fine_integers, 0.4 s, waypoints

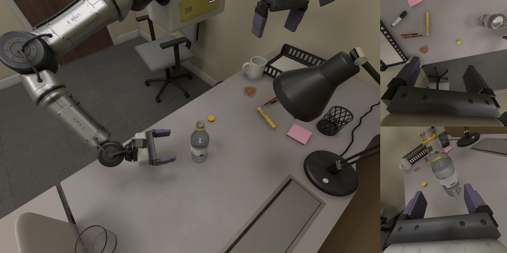R 406 -416 127, 38 89 -24, 88 -43 -22, 81. L 444 -49 401, 1 -3 -100, -38 -93 3, 94. Camera 689 -540 633, -47 36 -80, 64 77 -3
40580,-41583,12703,-17779,-9087,-11981,8100,44372,-4902,40137,30524,-5977,332,9400

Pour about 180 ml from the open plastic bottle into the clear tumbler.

41214,-40049,8642,-15076,-9908,-14754,8100,44374,-4880,40131,30523,-5976,330,9400
